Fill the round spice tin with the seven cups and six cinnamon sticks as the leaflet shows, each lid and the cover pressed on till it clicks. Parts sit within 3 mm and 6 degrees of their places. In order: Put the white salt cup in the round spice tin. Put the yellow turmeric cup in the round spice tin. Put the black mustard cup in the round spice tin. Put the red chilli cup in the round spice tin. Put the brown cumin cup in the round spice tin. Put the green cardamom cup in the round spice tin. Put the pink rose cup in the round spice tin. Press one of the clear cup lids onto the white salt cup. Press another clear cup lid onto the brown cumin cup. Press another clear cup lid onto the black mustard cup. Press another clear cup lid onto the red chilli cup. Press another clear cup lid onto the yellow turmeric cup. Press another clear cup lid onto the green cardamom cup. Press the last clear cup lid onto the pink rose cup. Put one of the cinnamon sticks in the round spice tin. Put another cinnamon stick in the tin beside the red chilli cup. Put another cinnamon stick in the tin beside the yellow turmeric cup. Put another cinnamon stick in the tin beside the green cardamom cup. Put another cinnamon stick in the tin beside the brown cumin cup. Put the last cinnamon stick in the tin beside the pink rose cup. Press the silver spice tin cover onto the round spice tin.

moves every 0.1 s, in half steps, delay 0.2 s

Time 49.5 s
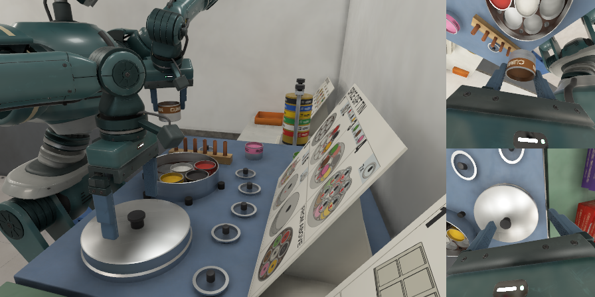C521 R466568348500600500473500404110e405514305 L466549434485586548405500469056e489475476

L494592499498468500500e519538488
L496568500498472500500e517532496
L498542500498478500500e512520501
L500520500500488500500
hold
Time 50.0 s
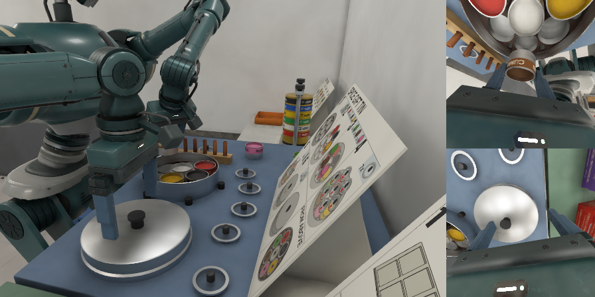C521 R466568348500600500473500404110e405514305 L464570434472587542417500444056e494484474

hold
hold
L501510494
L499524490
L499534494
L498538498
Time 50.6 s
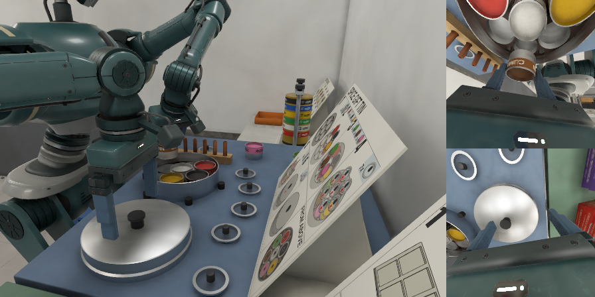C521 R466568348500600500473500404110e405514305 L464573433472586541418500443056e494486472

L500534500498500500500
L500528500
L500524500e501510490
L500520500e499506490
L500514500
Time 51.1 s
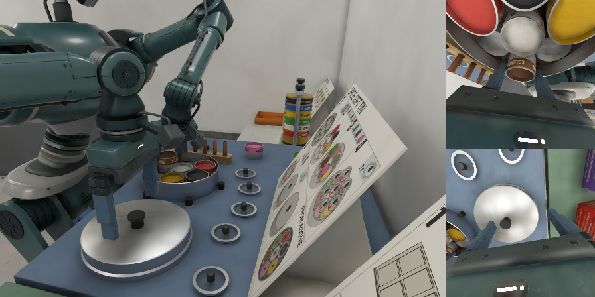C521 R466568348500600500473500404110e405514305 L464581433472587541418500443056e496491469

L500508500
L500504500
hold
hold
L500500500500500500510
